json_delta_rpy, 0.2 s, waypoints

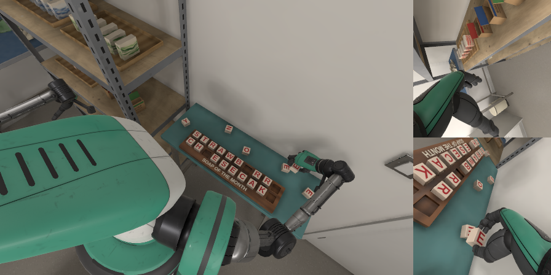R 459 -496 82, 24 -9 -97, 36 93 0, 31, tips 15 24 125, 23 70 125, 7 70 125, -10 41 57, -22 42 52. L 266 546 220, -43 57 -69, -90 -35 27, 96, tips 15 12 123, 21 -106 124, 4 -106 125, -13 -107 122, -28 -104 102. Base. Camera -18 -186 879, 50 14 -85, 35 -94 5

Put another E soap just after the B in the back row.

{"right": {"position": {"x": -11.4, "y": 35.4, "z": 0.6}, "rotation": {"roll": 0.5, "pitch": -0.2, "yaw": -14.6}, "grip": 0.17, "thumb": {"thumb_x": 0.9, "thumb_y": 14.3, "thumb_z": -3.1}, "index": {"index_x": -0.5, "index_y": -7.3, "index_z": -1.0}, "middle": {"middle_x": -0.3, "middle_y": -7.3, "middle_z": -2.1}, "ring": {"ring_x": -0.1, "ring_y": 1.1, "ring_z": -0.6}, "little": {"little_x": 0.0, "little_y": -0.1, "little_z": -0.9}}, "left": {"position": {"x": -0.1, "y": 0.3, "z": -0.1}}}
